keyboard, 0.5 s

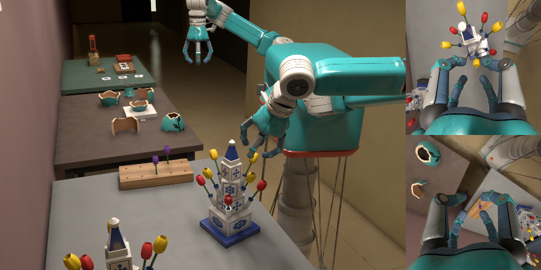R -19 308 1408, 0 100 1, 4 1 -100, 39, tips 0 -26 123, 26 0 123, 0 27 123, -26 0 123. L 126 386 809, -28 89 35, 50 -18 85, 39, tips 0 26 123, 26 0 123, 0 -27 124, -26 0 123. Base. Camera 679, 0 40 92, 100 0 0

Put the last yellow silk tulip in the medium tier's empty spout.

esc
